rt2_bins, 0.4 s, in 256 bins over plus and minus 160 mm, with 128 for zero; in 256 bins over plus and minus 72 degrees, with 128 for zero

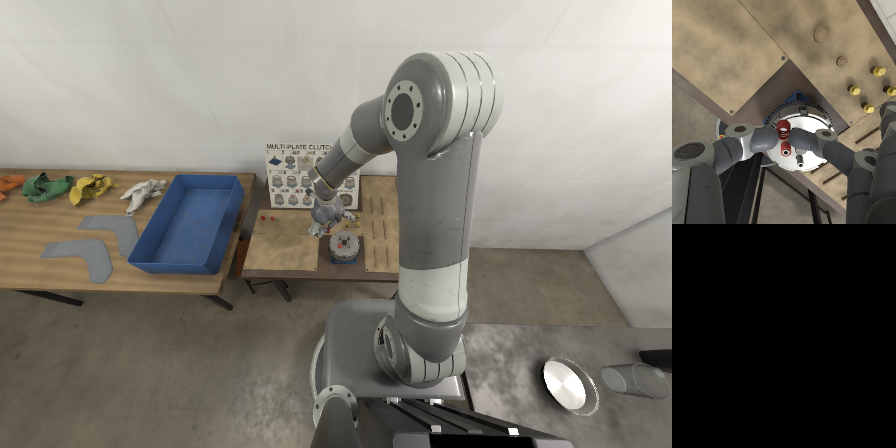R 463 203 145, 1 1 -100, 68 -73 0, 9, tips 0 -18 158, 30 108 170, 0 15 160, -30 104 172. Camera 10 159 874, 55 1 -84, 3 -100 0

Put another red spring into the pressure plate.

0 124 92 121 128 129 130 255 128 128 128 128 126 129 128 128 128 128 126 129
